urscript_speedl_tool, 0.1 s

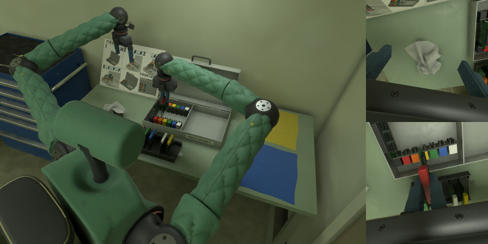R -65 785 1012, 0 100 0, 94 0 -34, 11. L -298 675 1245, 0 100 0, 73 0 -69, 110. Base. Camera 1835, 2 68 73, 100 -3 0

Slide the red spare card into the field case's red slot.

speedl(in_tool([0.117, -0.092, 0.000, 0.00, 0.00, 0.00]), a=5) # right
rq_move(255) # right
speedl(in_tool([-0.005, 0.001, -0.003, 0.00, 0.00, 0.00]), a=5) # left
rq_move(0) # left
set_base([0.000, 0.000, 0.00])
